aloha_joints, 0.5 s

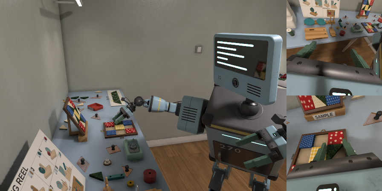R joints -33 23 90 99 -83 50 -30, 81 -790 38, 67 -50 -56, -60 -80 -1, 51. L joints 107 28 -34 136 -97 85 29, 391 18 249, 27 -80 -54, -94 -34 3, 110. Torso joints 256. Base. Camera 1061 41 637, -81 -50 -31, -53 85 0
[1.876, 0.486, -0.589, 2.379, -1.687, 1.475, 0.512, 1.00, -0.573, 0.403, 1.565, 1.723, -1.444, 0.867, -0.524, 0.47, 0.256, 0.000, 0.000, 0.000]

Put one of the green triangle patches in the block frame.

[1.876, 0.486, -0.589, 2.379, -1.687, 1.475, 0.512, 1.00, -0.565, 0.401, 1.553, 1.722, -1.450, 0.859, -0.529, 0.42, 0.256, 0.000, 0.000, 0.000]
